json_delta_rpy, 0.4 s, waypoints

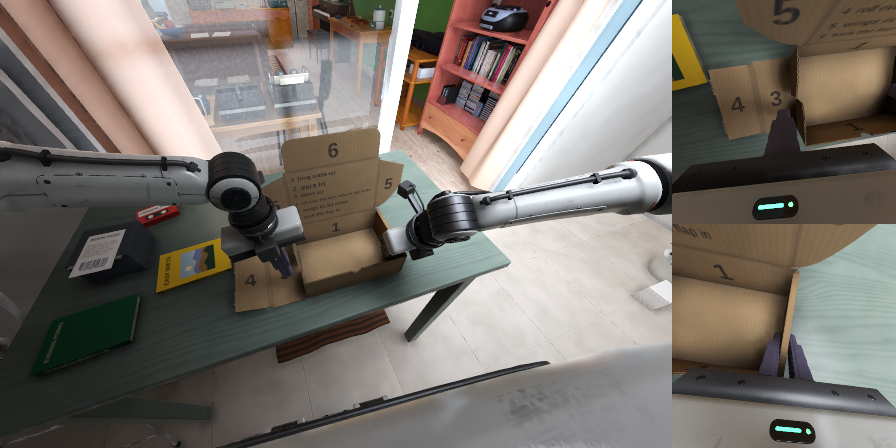R 447 -222 819, 44 5 -90, 11 -99 0, 14. L 415 40 857, 5 -10 -99, 11 -99 10, 0. Base. Head -12 49. Camera 145 -16 1297, 65 -14 -75, -21 -98 0

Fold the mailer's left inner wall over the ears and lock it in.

{"right": {"position": {"x": -3.0, "y": -0.6, "z": -11.8}, "rotation": {"roll": -0.1, "pitch": 1.4, "yaw": 0.1}}, "left": {"position": {"x": -2.8, "y": 96.5, "z": 9.2}, "rotation": {"roll": 3.5, "pitch": -2.4, "yaw": 0.4}}, "base": {"forward": 0.0, "left": 0.1, "turn_left": 0.0}, "head": {"pan": -0.1, "tilt": 0.0}}
